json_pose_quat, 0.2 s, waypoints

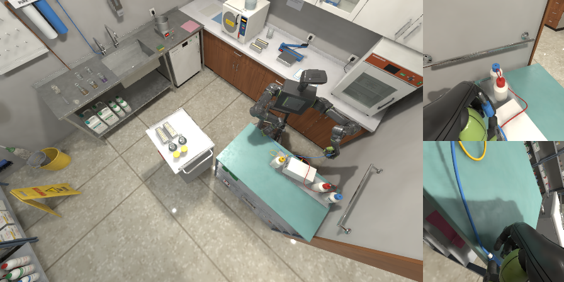R 318 -131 9, -30 -29 -91, 92 -33 -20, 9, tips 17 30 106, 18 64 107, 7 43 74, -10 40 65, -21 39 59. L 553 301 348, 40 -31 -87, -36 -92 16, 0, tips 16 -38 105, 19 -53 108, 7 -45 63, -10 -43 56, -22 -41 51. Base. Camera 1235 -370 1513, -38 -14 -91, -37 93 1
{"right": {"position": [0.318, -0.131, 0.009], "rotation": [0.029, 0.786, 0.579, -0.215], "gripper": 0.009, "thumb": [0.017, 0.030, 0.106], "index": [0.018, 0.064, 0.107], "middle": [0.007, 0.043, 0.074], "ring": [-0.010, 0.040, 0.065], "little": [-0.021, 0.039, 0.059]}, "left": {"position": [0.553, 0.301, 0.348], "rotation": [0.123, 0.953, -0.158, 0.228], "gripper": 0.000, "thumb": [0.016, -0.038, 0.105], "index": [0.019, -0.053, 0.108], "middle": [0.007, -0.045, 0.063], "ring": [-0.010, -0.043, 0.056], "little": [-0.022, -0.041, 0.051]}, "base": [0.000, 0.000, 0.000]}

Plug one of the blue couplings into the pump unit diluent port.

{"right": {"position": [0.317, -0.131, 0.002], "rotation": [0.029, 0.786, 0.579, -0.214], "gripper": 0.011, "thumb": [0.017, 0.028, 0.107], "index": [0.018, 0.066, 0.108], "middle": [0.007, 0.043, 0.075], "ring": [-0.010, 0.040, 0.066], "little": [-0.021, 0.039, 0.060]}, "left": {"thumb": [0.019, -0.051, 0.098], "index": [0.022, -0.039, 0.099], "ring": [-0.011, -0.043, 0.055], "little": [-0.021, -0.042, 0.052]}}
